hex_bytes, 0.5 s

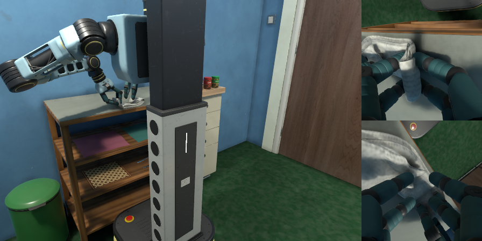R -259 294 1139, -15 90 -41, 10 -40 -91, 17, tips 19 -17 131, 19 16 131, -19 16 131, -19 -17 131. L -325 321 1098, 36 90 24, -75 43 -51, 1, tips 19 -5 128, 19 -22 129, -19 -20 129, -19 -4 128. Base. Camera 1147, 0 35 94, 100 -1 0

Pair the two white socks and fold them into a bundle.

9E25553BB8DA8C0685D718008008008008008008008008008008008008184EE71C80B6E65CAFFF800800800800800800800800800800800800800800800
